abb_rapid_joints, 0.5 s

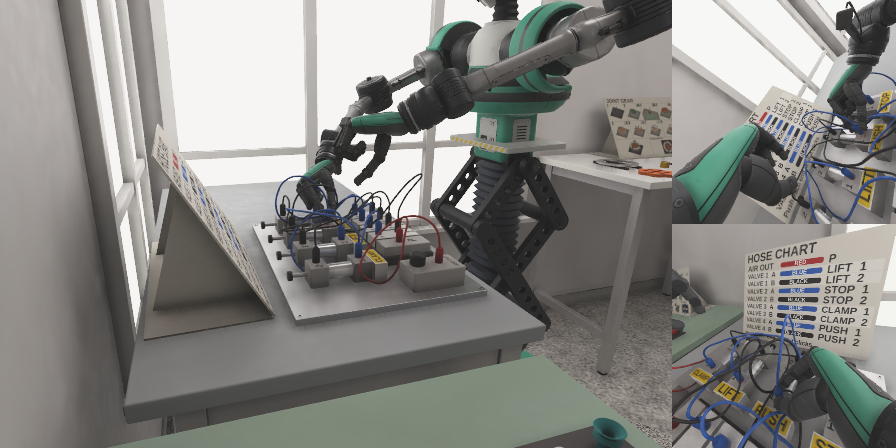R joints 69 5 -93 58 -113 20 -114, 561 193 80, -13 69 -72, 98 18 -1, 2, tips 12 33 125, 17 54 126, 6 45 63, -10 43 56, -22 42 51. L joints -50 108 30 97 -23 12 104, 559 344 195, 41 -8 -91, -71 60 -37, 14, tips 15 -26 124, 15 -68 125, 7 -43 74, -10 -40 66, -22 -39 60. Torso joints 350. Base. Camera 825 1113 365, -28 -91 -31, -95 30 0
T_ROB_R: MoveAbsJ [69.0,4.5,-92.8,57.7,-113.5,19.5,-114.1], vmax, fine, tool0;
T_ROB_R: g_MoveTo 1.9;
T_ROB_R: Set_thumb [12.1,32.8,125.3];
T_ROB_R: Set_index [16.9,54.4,126.5];
T_ROB_R: Set_middle [6.3,45.2,62.7];
T_ROB_R: Set_ring [-10.3,43.3,55.8];
T_ROB_R: Set_little [-21.7,42.1,50.8];
T_ROB_L: MoveAbsJ [-50.4,107.8,30.3,97.1,-22.9,11.9,103.5], vmax, fine, tool0;
T_ROB_L: g_MoveTo 14.2;
T_ROB_L: Set_thumb [14.9,-26.2,124.0];
T_ROB_L: Set_index [15.2,-67.6,125.4];
T_ROB_L: Set_middle [6.7,-43.3,73.7];
T_ROB_L: Set_ring [-9.9,-40.1,65.9];
T_ROB_L: Set_little [-21.6,-39.2,59.7];
Set_torso [349.9];
Set_base [0.0,0.0,0.0];

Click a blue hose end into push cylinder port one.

T_ROB_R: MoveAbsJ [68.3,3.7,-93.3,55.9,-112.0,18.8,-115.9], vmax, fine, tool0;
T_ROB_R: g_MoveTo 0.0;
T_ROB_R: Set_thumb [18.1,65.8,111.4];
T_ROB_R: Set_index [22.1,22.5,110.5];
T_ROB_R: Set_middle [6.3,45.2,62.6];
T_ROB_R: Set_ring [-10.4,43.5,55.5];
T_ROB_R: Set_little [-21.3,42.1,50.8];
T_ROB_L: MoveAbsJ [-51.1,108.0,30.9,96.7,-22.6,12.0,103.3], vmax, fine, tool0;
T_ROB_L: g_MoveTo 13.9;
T_ROB_L: Set_thumb [14.9,-26.4,124.0];
T_ROB_L: Set_index [14.7,-67.9,125.5];
T_ROB_L: Set_middle [6.6,-43.3,73.8];
T_ROB_L: Set_ring [-9.9,-40.0,65.9];
T_ROB_L: Set_little [-21.4,-39.2,59.8];
Set_base [-0.1,-0.2,0.0];
